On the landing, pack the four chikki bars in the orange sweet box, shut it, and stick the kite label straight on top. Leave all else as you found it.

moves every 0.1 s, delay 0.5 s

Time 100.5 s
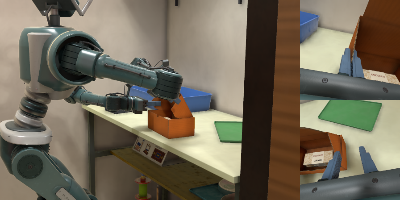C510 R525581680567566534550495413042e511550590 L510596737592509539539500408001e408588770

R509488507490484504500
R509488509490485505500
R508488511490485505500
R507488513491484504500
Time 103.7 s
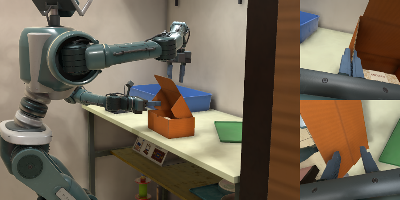C510 R524569710494600498592506539042e511526639 L510596738592509539539500408001e408588770

R508520503500500501500
R509517504499500503500
R507513503498500504500
hold
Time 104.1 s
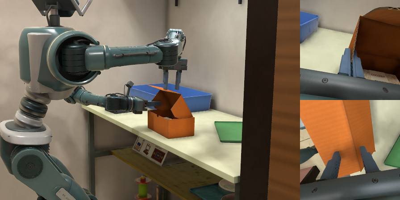C510 R521577709493600497592507539043e512531637 L510596738592509539539500408001e408588770

R501503500499500501500
hold
hold
L500500499499500500513
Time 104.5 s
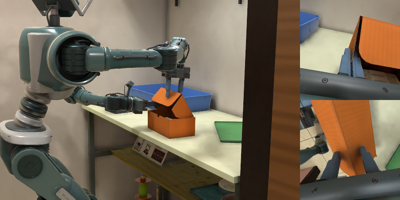C510 R524584710489599496591512539042e511535640 L510596738591509539540500408001e408588770

hold
hold
R500502500500500499497 L500499500
R500502500500500499496 L498499500
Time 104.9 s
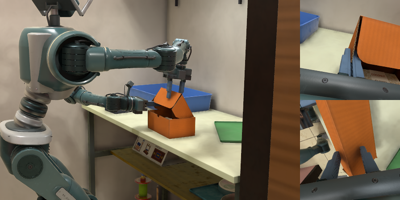C510 R524585710488599495591514539042e510535641 L510596738591509539540500408001e408588770

R500502500500500500509 L490498495
R501502500500501500490 L479497490500499500500
R501502500500501499509e500497499 L466497485500498500500e486505497
L459498487500497500500e481504498
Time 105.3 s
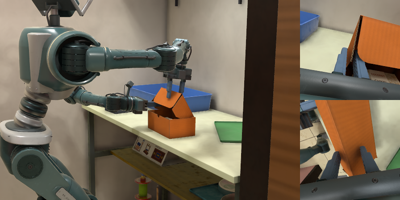C510 R524585710488599495591513539043e510535641 L510596737591509539540500408014e408589770

L463497509e472491512
L471499534501499500514e465474527
R500503500501499497500 L476500540506500503500e467467530
R499505499503499493500 L477500534511500507500e472467525
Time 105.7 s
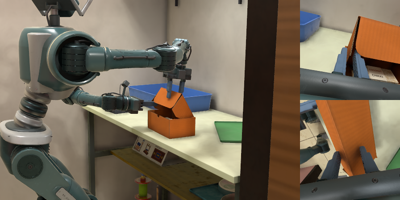C510 R524585710488599495591513539042e510535641 L501595733591509541541500409014e403590769

R497508498505498489500 L477499529514500509500
R496509497506498486500 L477499526515501510500
R495511497507498484500 L477500525516501510500
R494512497508499484500 L477500525516501510500
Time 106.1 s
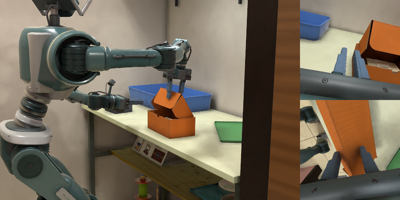C510 R524585710489599495591512539042e511534641 L489594741590509542542501409019e394585775

R494513496508500484500 L477500525516501510500
R495513497507500484500 L477499526516501510500
R496513497507500484500 L477500526516501510500
R496513498507500485503 L477500525516500510500
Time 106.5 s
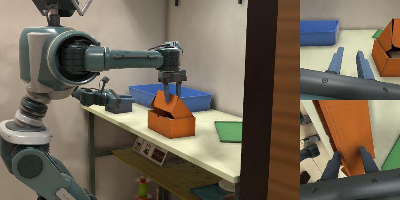C510 R522588709509599504590490542042e513535632 L477594756589512543538530413028e380567786

R496512498506500489500e501502495 L477499525516500509500
R497509499503500494500e500500500 L477499525516501510500
R498505499498500503500e500500500 L477499525515501510500
R497502498494500512510e499502504 L477499526515501510500
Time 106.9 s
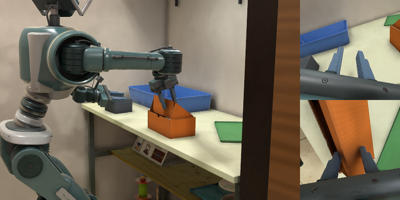C510 R519594708533593515584463539042e515537626 L467593767588515545530556423028e371550789

R496501498492500516500 L477500526516501510500
R495500498493500516500 L477499526516501510500
R494503498494500514500 L477499525516500510500
R495508498495500511500 L477499525516500510500
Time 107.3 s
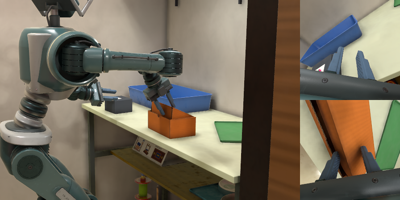C510 R518597707541589519581454538046e515538625 L456593778587517547519576438028e365535789

R496512499497500507500 L477499526516501510500
R497513499498500504500 L477499525515501509500
R498512499 L479499522514501508500
R499510500 L482500519512500507500
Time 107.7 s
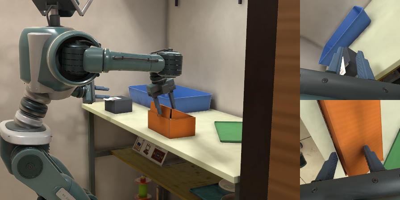C510 R516598706520597509588478541056e515539627 L446592790585518550505591459028e362522787

R499506500 L488500513508500505500
L494500507504500503500
L497500504503500502500
L498500503
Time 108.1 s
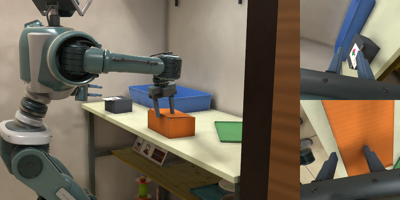C510 R515602706513599506590486542056e514542628 L437592799583518552493597478028e362515786

L499500502
hold
hold
hold
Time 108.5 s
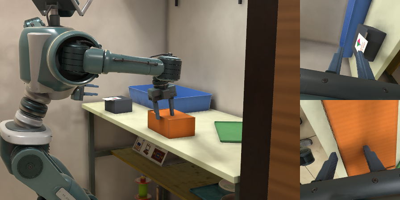C510 R515604706513599506590485542056e514543628 L433592804582517554486598490028e362512785

hold
hold
L501500500
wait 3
R499492500 L502511504
R500481500500500501494 L505521508500500501500
R503468502e502480500 L508525510501499501500
R506461504500500501494 L511522511
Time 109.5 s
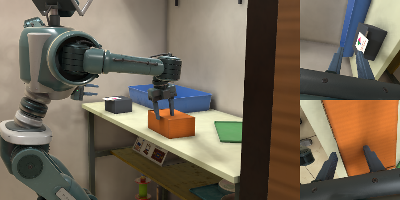C510 R515604706514599506590485542056e514543628 L432592805582517554486599490028e362512785

R516463510498500503500 L514516512
R525470516497500505494 L516509512
R528477518497500506500 L515505511
R525481516498500505494 L512503509
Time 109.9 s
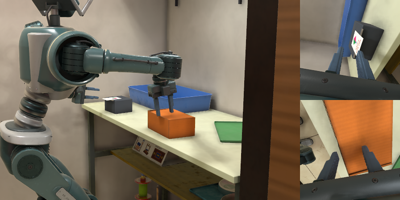C510 R515596706513599506590486542050e514538628 L435599808582517554485598491028e362520787

R518487511499500503500 L507502505
R512493507499500502494
R506497504
R502499501500500499494
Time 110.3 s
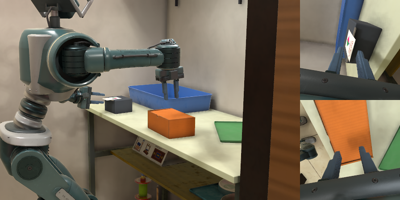C510 R523584711507600503590492542039e513533633 L440604812582517555485599491028e363526788

hold
R500500500500500500494 L500500500500500500494
R500500500 L500500500
R500500500500500500495
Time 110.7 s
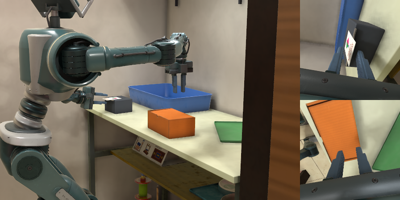C510 R530579715502600501591498542027e510530643 L443605814582517555485598491028e363528788

hold
R500500500500500500497
hold
R500500500500500500497 L500500500500500500494
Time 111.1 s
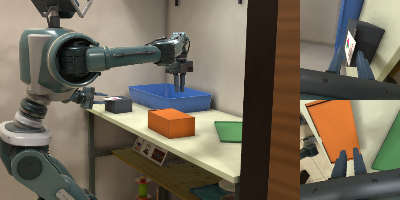C510 R530578715502600501591498542015e510530642 L443605814582517555485598491028e363528788

hold
L500500500500500500494
hold
L500500500500500500497
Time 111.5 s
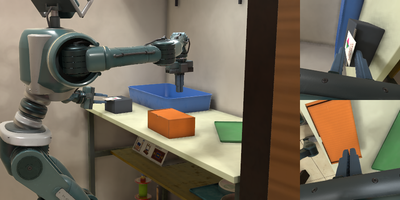C510 R530578715502600501591497542003e510530642 L443605814582517555485598491022e363528788

hold
L500500500500500500497
hold
hold
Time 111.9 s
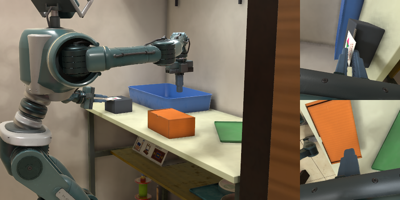C510 R530578715502600501591497542000e510530642 L443605814582517555485598491010e363528788

hold
L497496498
L495490496
L493484495
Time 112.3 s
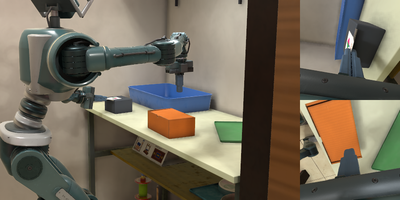C510 R530578715502600501591497542000e510530642 L443604814582517555485599491000e363528788

L494481494
L499475487
L506471479500501500500
L520481470
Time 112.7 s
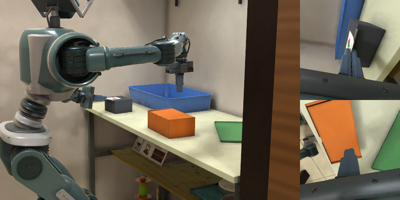C510 R530578715502600501591497542000e510530642 L442602813582517555485598491000e363526788

L533495464500502500500
L539502461
L539502460500502500500
L537501460500502501500
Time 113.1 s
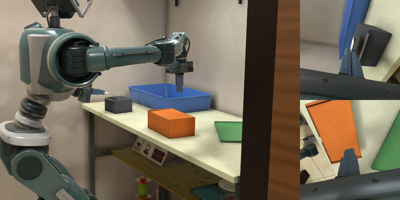C510 R530578715502600501591497542000e510530642 L442592807582518554485598491000e362516785

L537500459499502501500
L536499459500502500500
L536499459500502500500
L535499458500502501500
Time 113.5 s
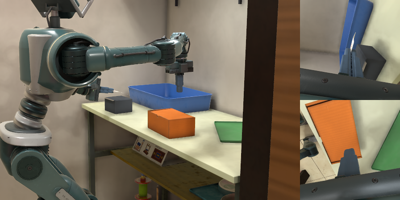C510 R530578715502600501591497542000e510530642 L457591791583518552485598491000e364529789

L534499457500503501500
L533499456e541551485
L533500455500502500500
L532500455499502501500
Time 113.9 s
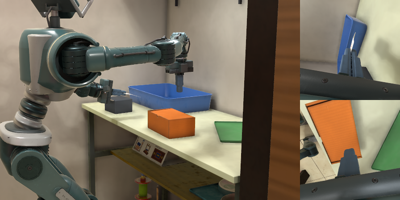C510 R530578715502600501591497542000e510530642 L473591772585519550484598491000e372553789

L531500455499502501500
L532500454500503500500e546530469
L532500454500503500500e546523467
L532500455e544518465
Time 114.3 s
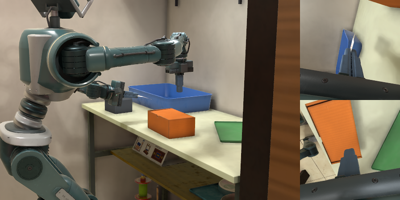C510 R530578715502600501591497542000e510530642 L488590753586519547483598491000e390577782

L531500456499502500500
L526500462499502500500
L520500470500502501500
L513500481
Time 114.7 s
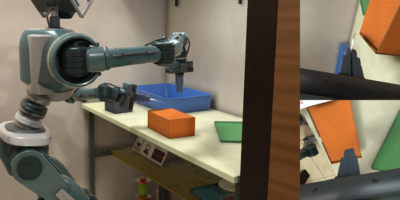C510 R530578715502600501591497542000e510530642 L502590732587520544481598492000e410591768

L507500490
hold
hold
hold
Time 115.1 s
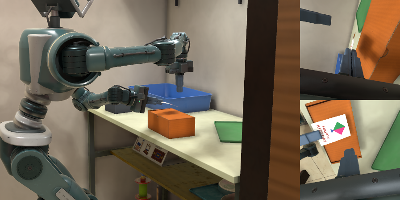C510 R530578715502600501591497542000e510530642 L513590717588521542481598491000e422595757

L500500500
R500502500 L500501500
R498511502 L499506500499501500500
R496522505 L498512500
